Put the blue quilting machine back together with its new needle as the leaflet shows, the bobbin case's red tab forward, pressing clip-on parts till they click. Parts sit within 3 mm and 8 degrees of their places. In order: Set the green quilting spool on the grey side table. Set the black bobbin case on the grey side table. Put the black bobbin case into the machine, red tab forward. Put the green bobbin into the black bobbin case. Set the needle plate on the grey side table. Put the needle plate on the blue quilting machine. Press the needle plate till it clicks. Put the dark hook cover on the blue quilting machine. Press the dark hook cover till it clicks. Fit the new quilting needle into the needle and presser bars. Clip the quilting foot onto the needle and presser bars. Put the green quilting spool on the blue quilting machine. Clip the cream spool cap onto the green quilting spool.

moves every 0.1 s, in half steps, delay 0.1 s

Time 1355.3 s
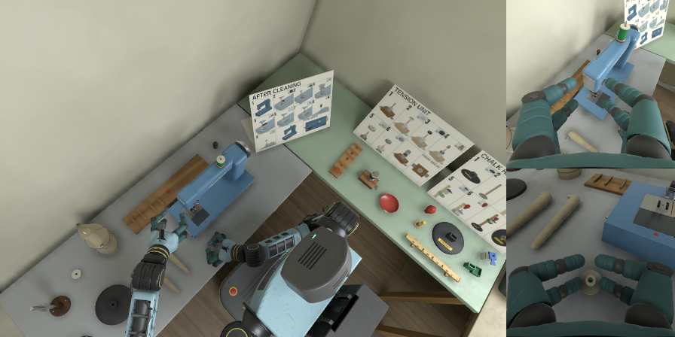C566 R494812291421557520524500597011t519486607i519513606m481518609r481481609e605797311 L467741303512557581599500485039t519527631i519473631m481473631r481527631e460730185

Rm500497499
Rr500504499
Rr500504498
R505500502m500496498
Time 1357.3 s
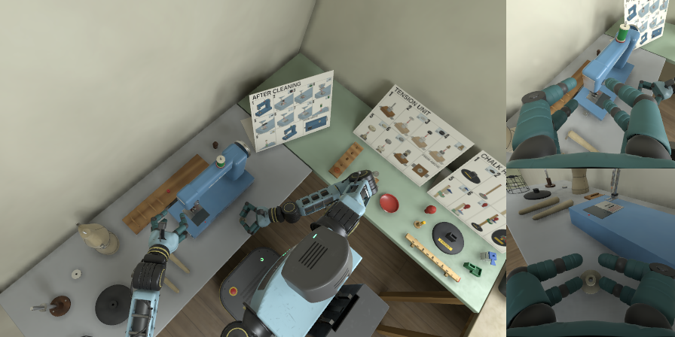C566 R528808322409540490489500599017t519483609i519516609m481518610r481482610e646754350 L467741303512557581599500485039t519527631i519473631m481473631r481527631e460730185

R531460561501466493500
R520452554503466490500m500491494r500509494
R513440547504468490500
R506428541505470487500
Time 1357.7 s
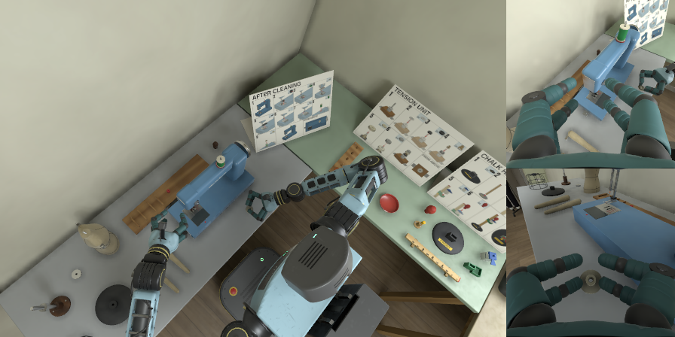C566 R533802331414544473470501596017t519483609i519516609m481518610r481482610e646738355 L467741303512557581599500485039t519527631i519473631m481473631r481527631e460730185

R505420533505474487500m500490494r500510494
R502414525507476486500
R499410518506480489500
R495406515506484489500
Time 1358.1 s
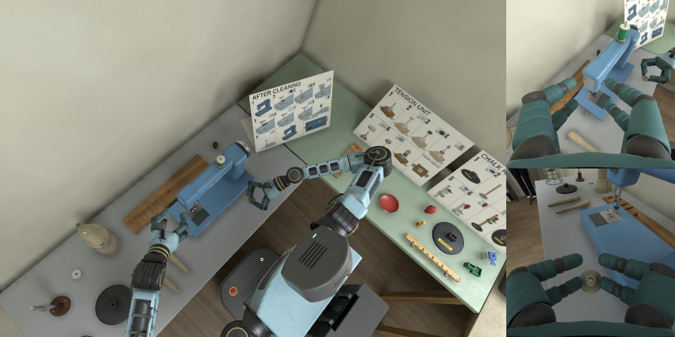C566 R533791336421550464458500591017t519483609i519516609m481518610r481482610e645730356 L467741303512557581599500485039t519527631i519473631m481473631r481527631e460730185

R492404512505488491500m500489493r500511493
R488404513503490492500
R484406515504494494500
R481408516m500488493
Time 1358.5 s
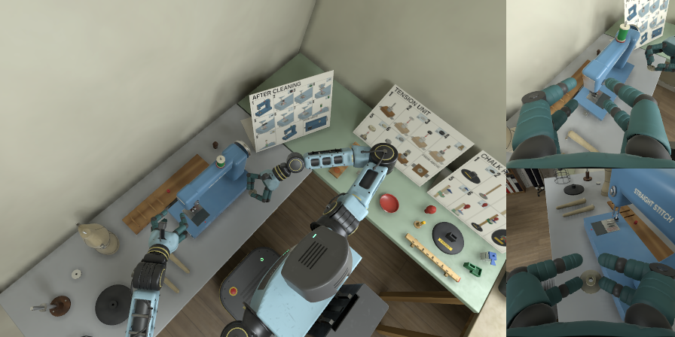C566 R532774339428556459451500587017t519483609i519516609m481518610r481482610e645724356 L467741303512557581599500485039t519527631i519473631m481473631r481527631e460730185

R474410521503502497500r500512492
R470412527501504497500
R462416535501508497500m500488492
R458420541500512500500
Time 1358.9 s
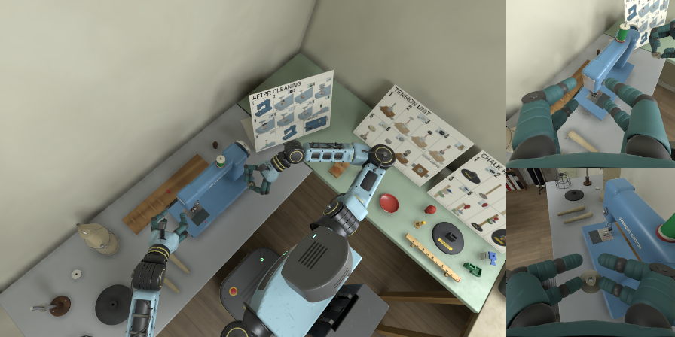C566 R528760343430559460451500587017t519483609i519516609m481518610r481482610e642735359 L467741303512557581599500485039t519527631i519473631m481473631r481527631e460730185

R452428546500516500500m500488492r500513492
R449434549500518500500m500487492
R446442552501518502500
R446448554501520502500r500513491
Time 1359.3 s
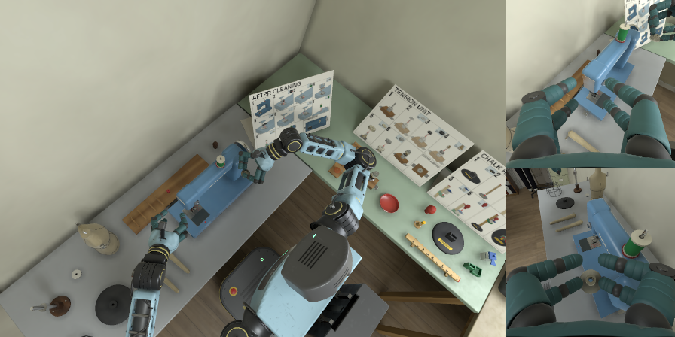C566 R521750350427559465457501590017t519483609i519516609m481518610r481482610e633744362 L467741303512558581599500485039t519527631i519473631m481473631r481527631e460730185

R450458553500520504500m500487491
R454464551500518504500r500514491
R462474544500516504500m500486491
R469480536501514502500
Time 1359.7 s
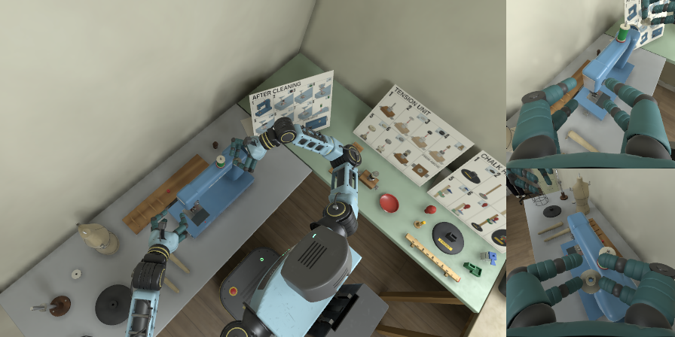C566 R512742359423558473467501594017t519483609i519516609m481518610r481482610e620747367 L467741303512558581599500485039t519527631i519473631m481473631r481527631e460730185

R479488524m500486490r500514490
R489494511501506502500r500515490
R497498503m500485490
hold
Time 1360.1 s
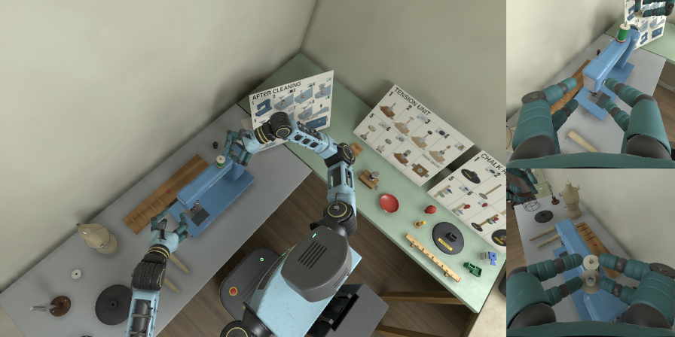C566 R508740363422558476472501596017t519483609i519516609m481518610r481482610e617747367 L467741303512557581599500485039t519527631i519473631m481473631r481527631e460730185

Rm500485489r500515489
Rr500516489
hold
Rm500484488
Rr500516488
hold
Rr500517488
R494500496m500483488
R477502490r500517487
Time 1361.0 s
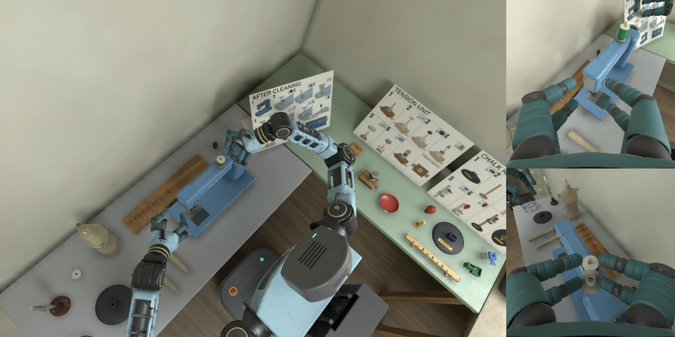C566 R508740364421557477472500596017t519483609i519516609m481518610r481482610e617747367 L467741303512557581599500485039t519527631i519473631m481473631r481527631e460730185

R459506484m500483487
R448508478r500518487
R451510481
R469510487r500518486
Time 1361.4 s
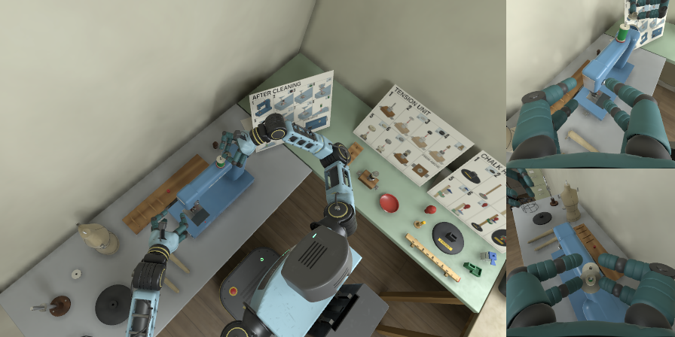C566 R503741362421557477472501596017t519483609i519516609m481518610r481482610e612749368 L467741303512558581599500485039t519527631i519473631m481473631r481527631e460730185

R486510493m500482486
R498510496
R502510499
R503514497r500519485
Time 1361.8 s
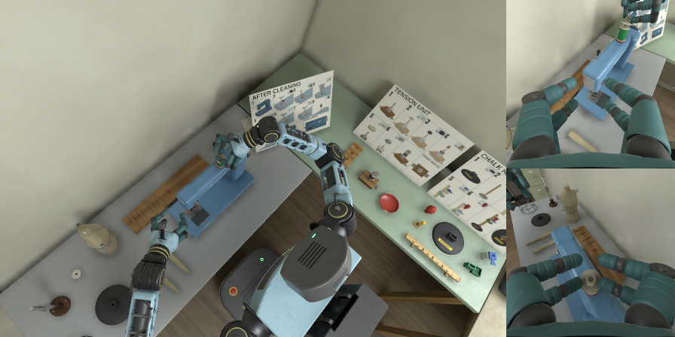C566 R499743360421557477472500596017t519483609i519516609m481518610r481482610e608750368 L467741303512557581599500485039t519527631i519473631m481473631r481527631e460730185

R503512497m500481485
R503506497
hold
hold
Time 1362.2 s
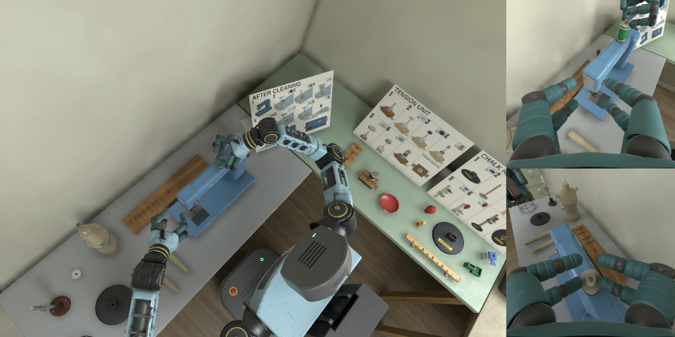C566 R499745361421557477472500596017t519483609i519516609m481518610r481482610e609750368 L467741303512557581599500485039t519527631i519473631m481473631r481527631e460730185

R503502497m500481484r500520484
R503506497
R503508497m500480484
R503508497m500480483
R501508497
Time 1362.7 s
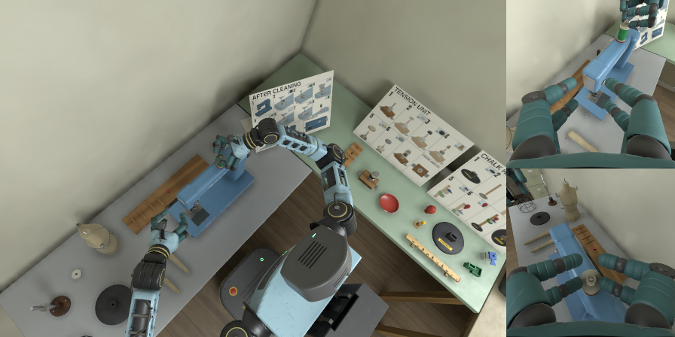C566 R499745361421557477472500596017t519483609i519516609m481519610r481482610e609751367 L467741303512557581599500485039t519527631i519473631m481473631r481527631e460730185

R501510497r500520483
R501514497m500479482
R501516497
Rr500520483
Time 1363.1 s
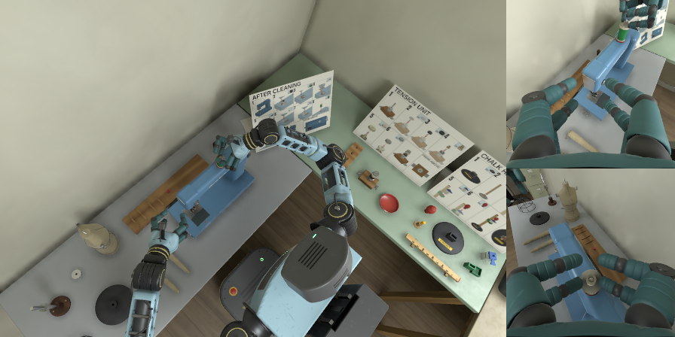C566 R499746361421557477472500596017t519483609i519516609m481519610r481482610e609751367 L467741303512557581599500485039t519527631i519473631m481473631r481527631e460730185

hold
Rr500521483
Rm500478481
Rm500477481
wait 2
Rm500477480r500521482
Rm500476480
hold
Rm500476479
Rr500522482
R503510497m500475479
R503506497
R503502497m500475478
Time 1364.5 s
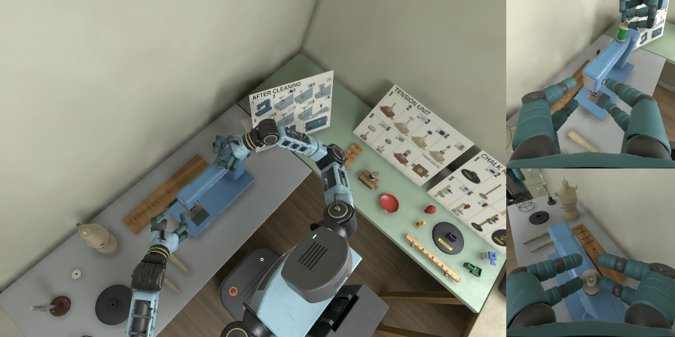C566 R499746360421558478472499596017t519483609i519516609m481519610r481482609e609751367 L467741303512557581599500485039t519527631i519473631m481473631r481527631e460730185

R503498497
R503494497
Rr500522481
R503492497
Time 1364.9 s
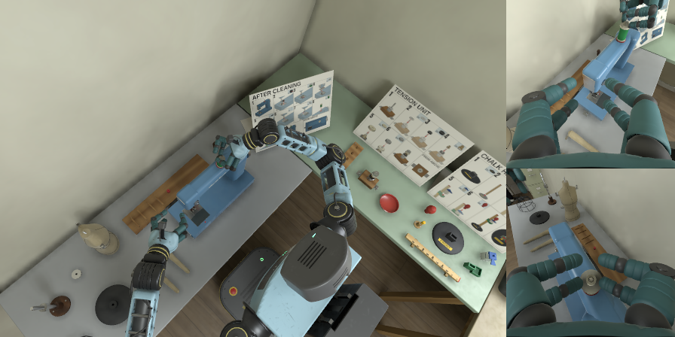C566 R499746361422558477472500596017t519483609i519516609m481519610r481482610e609751367 L467741303512558581599500485039t519527631i519473631m481473631r481527631e460730185

hold
Rr500523480
Rm500476477
hold
Rr500524479
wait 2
Rr500524478
hold
Rt500496500i500504500m500478479r500521479
R502496495t500494500i500506500m500481480r500519480
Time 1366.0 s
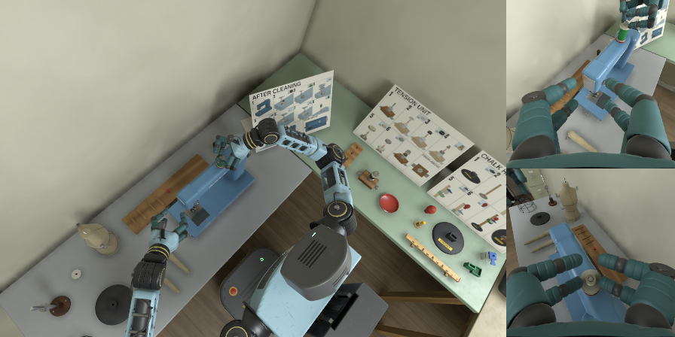C566 R499746361421557477472500596017t519483609i519516609m481518610r481482610e609751367 L467741304512558581599500485039t519527631i519473631m481473631r481527631e460730185

R502498495r500518480
Rm500482481r500517481
R503498497m500482482r500516482
Rm500483483
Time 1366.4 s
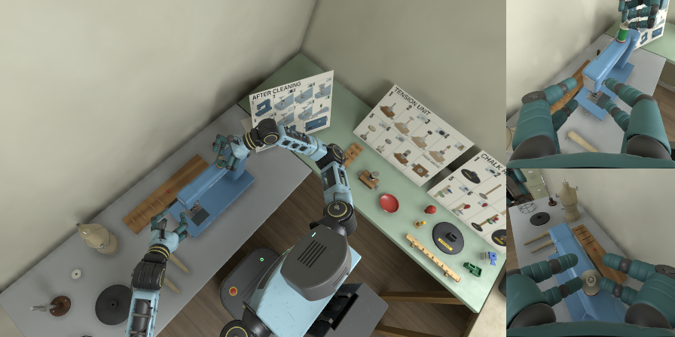C566 R499746361421557477472500596028t519478609i519522609m481519609r481482609e609751367 L467741304512558581599500485039t519527631i519473631m481473631r481527631e460730185

Rr500515484
Rm500484484
Rr500514485
Rm500485485r500513486
Rm500485486
Rm500486487r500512487
Rm500487488r500512488
Rm500487489r500512489
Rt500496502i500504502m500490492r500508493
R506496498m500491494r500507495
R503496497m500493494r500506495
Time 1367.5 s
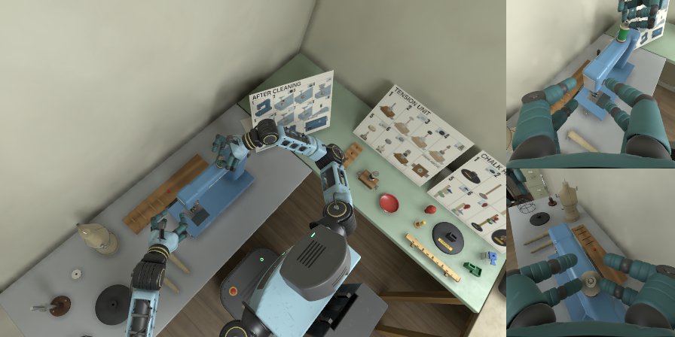C566 R498746360421557477472500596030t519477609i519523609m481519607r481481606e609751367 L467741303512557581599500485039t519527631i519473631m481473631r481527631e460730185

Rm500494495r500504496
Ri500501500m500495497r500503498
Rm500496498r500501500
R502502499m500507505r500492506
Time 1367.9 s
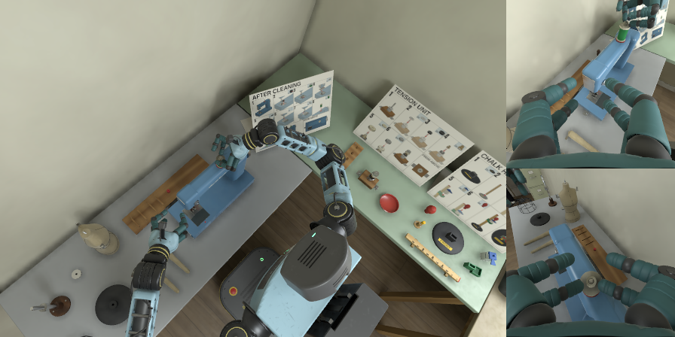C566 R499745360421557477472500596037t519474611i519526611m481515604r481484604e609751367 L467741303512557581599500485039t519527631i519473631m481473631r481527631e460730185

Rm500511506r500490506
hold
Rm500507503
Rm500504502
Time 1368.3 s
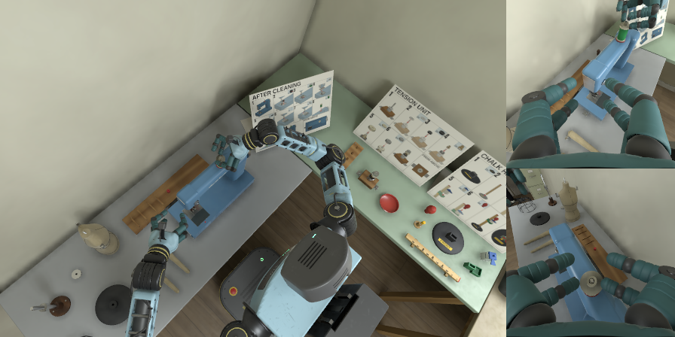C566 R498746360421557477472500596037t519474611i519526611m481524609r481475610e609751367 L467741303512557581599500485039t519527631i519473631m481473631r481527631e460730185

hold
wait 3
R504488500
R512474502
R531454507
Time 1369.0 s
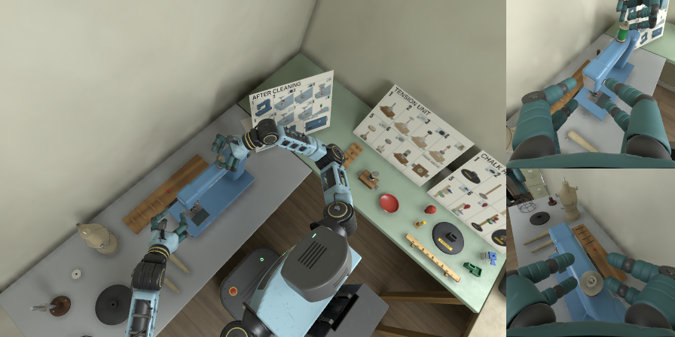C566 R499745360421557477472500596037t519474611i519526611m481526611r481474610e609751368 L467741303512557581599500485039t519527631i519473631m481473631r481527631e460730185

R555440512
R584446522
R607460530
R622476535
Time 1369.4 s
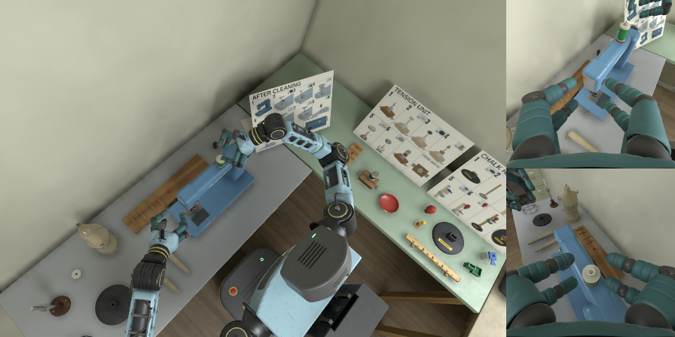C566 R505738362421557477472500596037t519474611i519527611m481526611r481474610e613748368 L467741303512557581599500485039t519527631i519473631m481473631r481527631e460730185

R619484533
R589488522
hold
hold
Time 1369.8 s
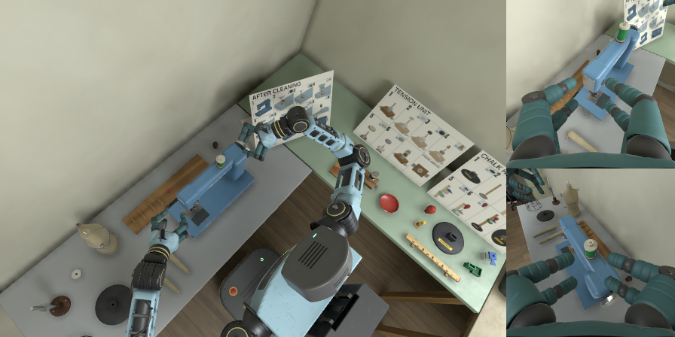C566 R523735368421557477473500596037t519474611i519527611m481526611r481474610e631742364 L467741303512557581599500485039t519527631i519473631m481473631r481527631e460730185

hold
R502500499
hold
hold
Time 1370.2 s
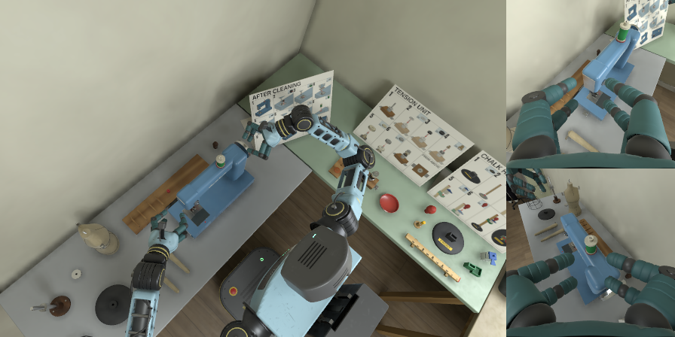C566 R525734368421557477472500596037t519474611i519527611m481526611r481474610e633741363 L467741303512557581599500485039t519527631i519473631m481473631r481527631e460730185

hold
hold
hold
hold
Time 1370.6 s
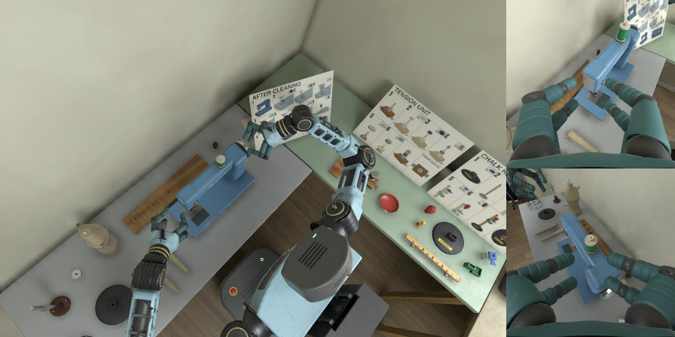C566 R525734368421557477472500596037t519474611i519527611m481526611r481474610e633741363 L467741303512557581599500485039t519527631i519473631m481473631r481527631e460730185

hold
hold
hold
hold
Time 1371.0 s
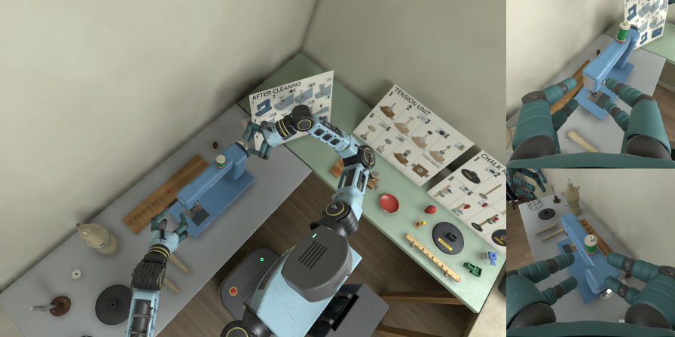C566 R525734368421557477472500596037t519474611i519527611m481526611r481474610e633741363 L467741303512557581599500485039t519527631i519473631m481473631r481527631e460730185

hold
hold
hold
hold
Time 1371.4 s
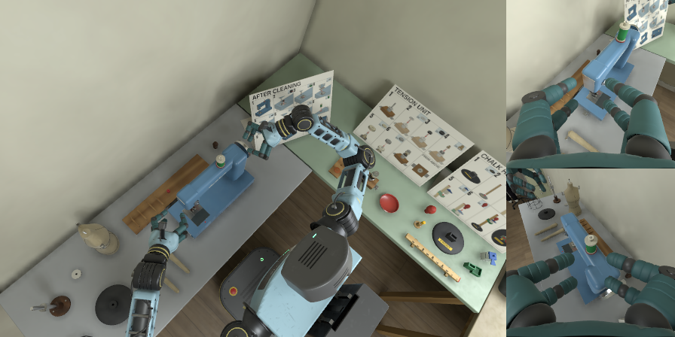C566 R525734368421557477472500596037t519474611i519527611m481526611r481474610e633741363 L467741303512557581599500485039t519527631i519473631m481473631r481527631e460730185

done
